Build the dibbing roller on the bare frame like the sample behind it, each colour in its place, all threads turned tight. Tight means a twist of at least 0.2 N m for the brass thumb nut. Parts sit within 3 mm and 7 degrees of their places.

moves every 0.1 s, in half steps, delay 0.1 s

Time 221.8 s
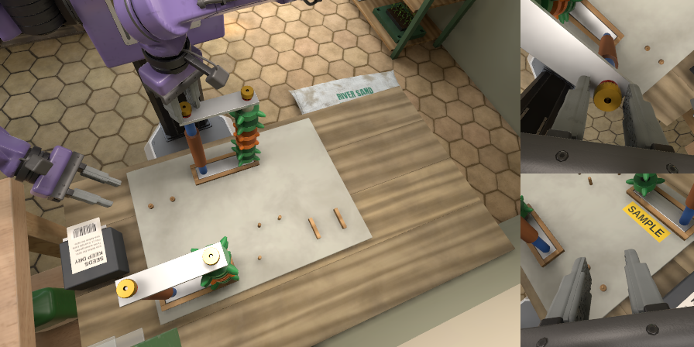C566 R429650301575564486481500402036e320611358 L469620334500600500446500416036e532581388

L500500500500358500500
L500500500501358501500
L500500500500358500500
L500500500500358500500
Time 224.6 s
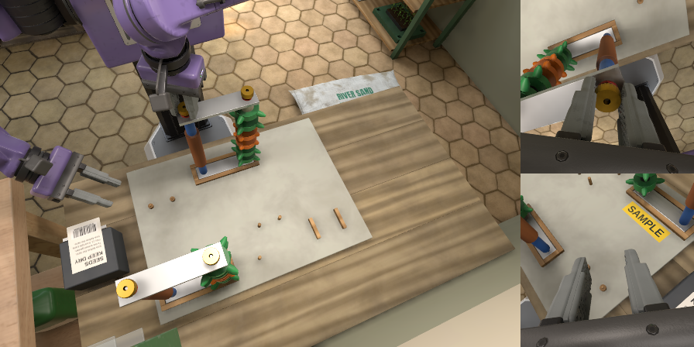C566 R429650301575564486481500402036e320611358 L469620334500600500404500528026e531577390

L501498501500640500500
L501498501500640500500
L501498501500642500500
L501498501500642500500
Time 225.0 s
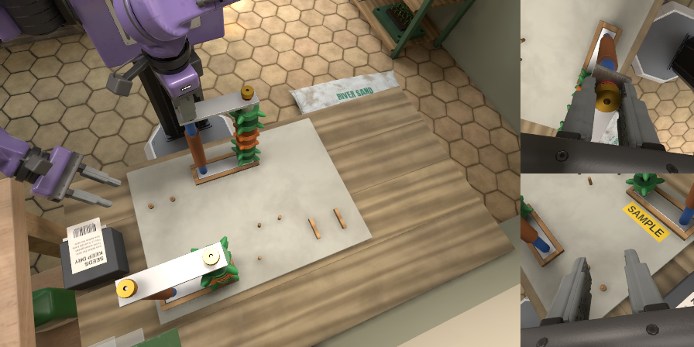C566 R429650301575564486481500402036e320611358 L469620334500600500454500589026e531575391

L501498501499642501500
L501498501499642501500
L501498501499642501500
L500498500497642500500
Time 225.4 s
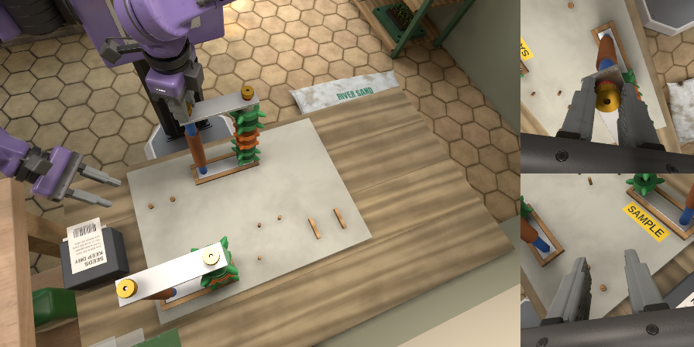C566 R429650301575564486481500402036e320611358 L469620335500600500533500594026e530574392

L500498500497638500500
L500498500497614500500
L501500501500460500500
hold
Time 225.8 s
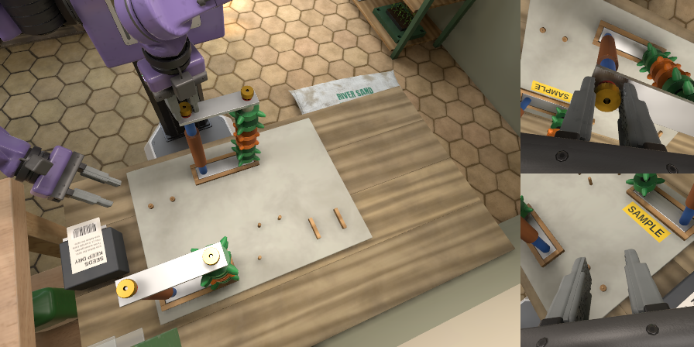C566 R429650301575564486481500402036e320611358 L469620335500600499587501550027e530573392

hold
hold
hold
L501500501500498500514
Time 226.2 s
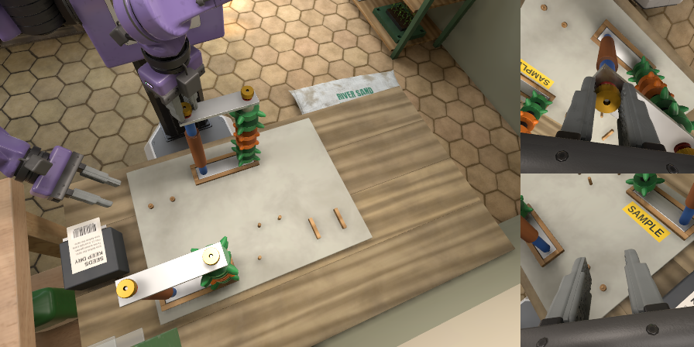C566 R429650301575564486481500402036e320611358 L469620335500600500562500579026e530573392

L501498501
L501488501
L501476501
L500458511500496500500
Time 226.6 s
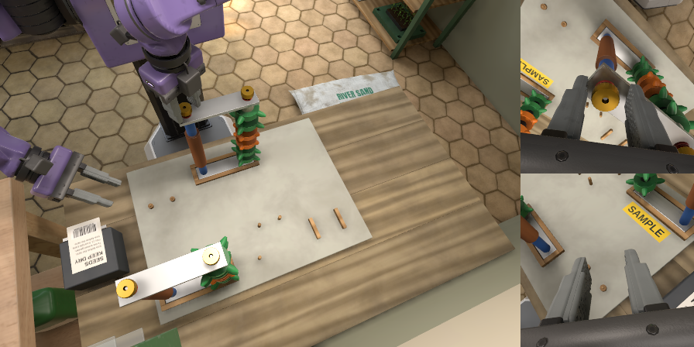C566 R429650301575564486481500402036e320611358 L469619335500600500562500579040e530573392

L500444527503490500500
L502440555501480501500
L507446584500468500500
L519466597500460500500
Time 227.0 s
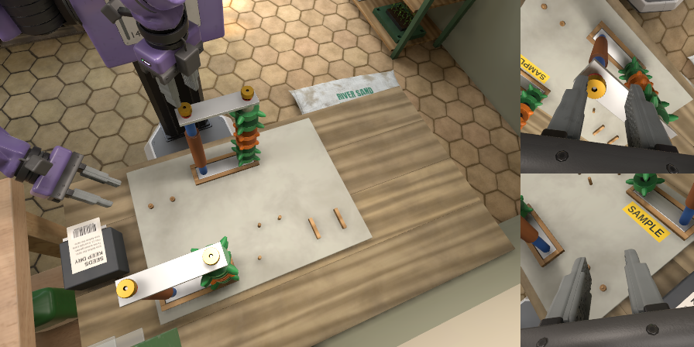C566 R429650301575564486481500402036e320611358 L469611340499600500556500583040e530569395

L536486598501456499500
L552506583501458499500
L561520566501462499500
L553522546503470500500
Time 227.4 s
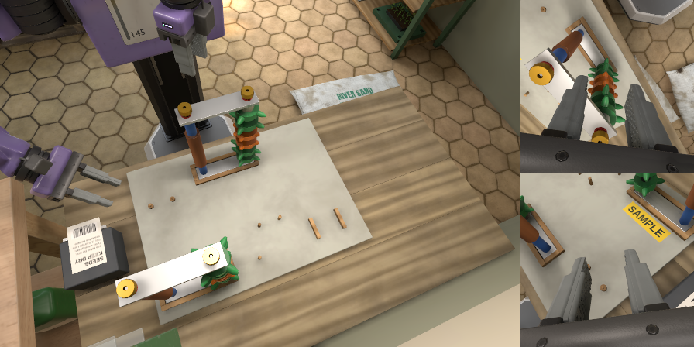C566 R429650301575564486481500402036e320611358 L475608355500600500535500594040e539567404

L541520530503478500500
L523512516
hold
hold
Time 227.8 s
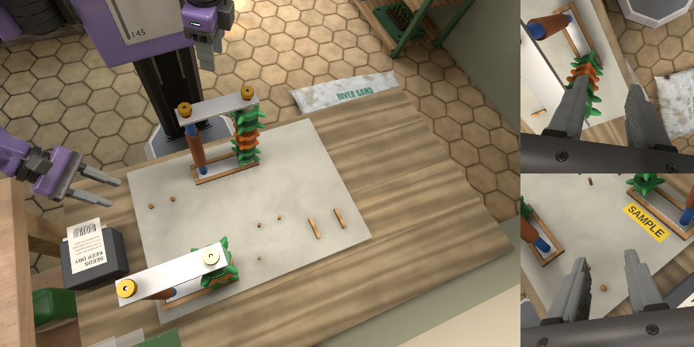C566 R429650301575564486481500402036e320611358 L481611360500600500523500597040e546570411

L500500500500500500500
hold
hold
hold
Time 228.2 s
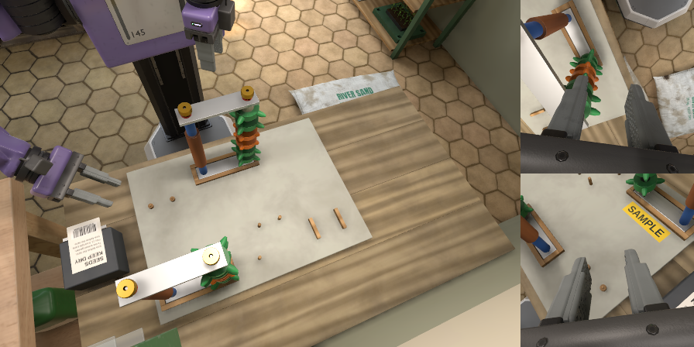C566 R429650301575564486481500402036e320611358 L481612360500600501523499597040e547570411

hold
hold
hold
hold
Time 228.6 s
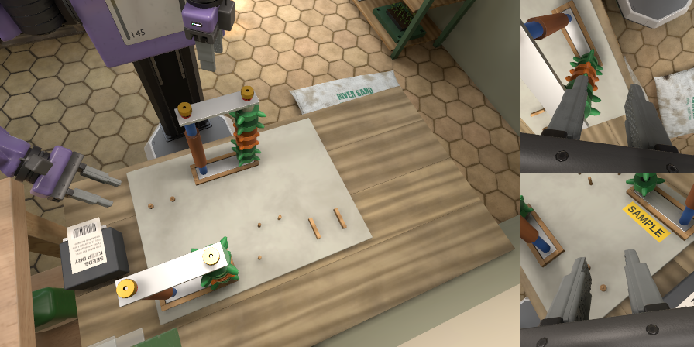C566 R429650301575564486481500402036e320611358 L481612360500600501523500597040e547570411

done
